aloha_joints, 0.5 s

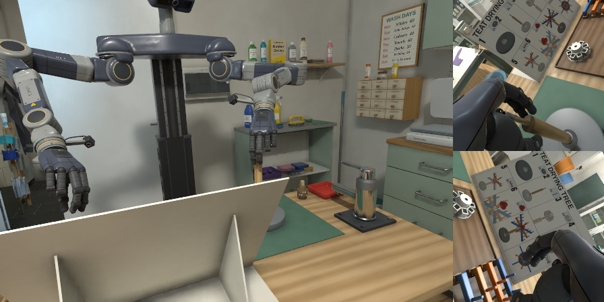R joints 68 95 -128 91 26 1 49, 545 -334 165, 34 -9 -94, 78 59 22, 46, tips 15 17 124, 24 77 125, 6 77 125, -10 40 66, -21 39 60. L joints 55 83 -101 102 68 -46 21, 505 157 200, -1 0 -100, -84 54 1, 29, tips 14 -25 125, 24 -69 125, 6 -69 126, -10 -40 66, -21 -39 60. Torso joints 711. Base. Camera 1178 -178 402, -92 32 -23, 34 94 -5
[0.965, 1.441, -1.764, 1.780, 1.185, -0.798, 0.371, 0.31, 0.014, -0.025, 0.125, 0.024, -0.069, 0.125, 0.006, -0.069, 0.126, -0.010, -0.040, 0.066, -0.021, -0.039, 0.060, 1.185, 1.654, -2.235, 1.590, 0.447, 0.016, 0.853, 0.48, 0.015, 0.017, 0.124, 0.024, 0.077, 0.125, 0.006, 0.077, 0.125, -0.010, 0.040, 0.066, -0.021, 0.039, 0.060, 0.711, 0.000, 0.000, 0.000]

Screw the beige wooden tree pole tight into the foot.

[0.724, 1.315, -1.682, 1.845, 0.655, -1.472, 1.500, 0.31, 0.015, -0.025, 0.125, 0.024, -0.069, 0.125, 0.006, -0.070, 0.125, -0.010, -0.040, 0.066, -0.022, -0.039, 0.059, 1.184, 1.655, -2.236, 1.590, 0.447, 0.017, 0.854, 0.48, 0.015, 0.016, 0.124, 0.024, 0.077, 0.125, 0.006, 0.077, 0.125, -0.010, 0.040, 0.066, -0.021, 0.039, 0.060, 0.711, 0.000, 0.000, 0.000]
